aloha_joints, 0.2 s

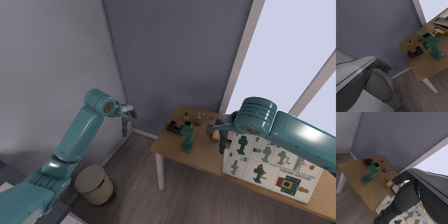R joints 66 35 -65 120 40 -98 70, 456 -123 414, 0 0 -100, 100 0 0, 96, tips 15 -12 123, 21 106 124, 4 106 125. L joints 32 27 -15 111 24 -96 22, 504 262 372, 0 0 -100, -100 0 0, 96, tips 15 12 123, 21 -106 124, 4 -106 125. Torso joints 506. Base. Head 10 39. Camera 104 14 795, 77 13 -62, 17 -99 0
[0.556, 0.476, -0.260, 1.930, 0.427, -1.668, 0.387, 1.00, 0.015, 0.012, 0.123, 0.021, -0.106, 0.124, 0.004, -0.106, 0.125, 1.157, 0.612, -1.133, 2.094, 0.703, -1.707, 1.216, 1.00, 0.015, -0.012, 0.123, 0.021, 0.106, 0.124, 0.004, 0.106, 0.125, 0.506, 0.000, 0.000, 0.000, 0.170, 0.674]

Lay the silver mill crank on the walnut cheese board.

[0.557, 0.475, -0.261, 1.926, 0.427, -1.668, 0.386, 1.00, 0.015, 0.012, 0.123, 0.021, -0.106, 0.124, 0.004, -0.106, 0.125, 1.157, 0.612, -1.133, 2.091, 0.703, -1.705, 1.215, 1.00, 0.015, -0.012, 0.123, 0.021, 0.106, 0.124, 0.004, 0.106, 0.125, 0.506, 0.059, 0.012, 0.048, 0.170, 0.674]
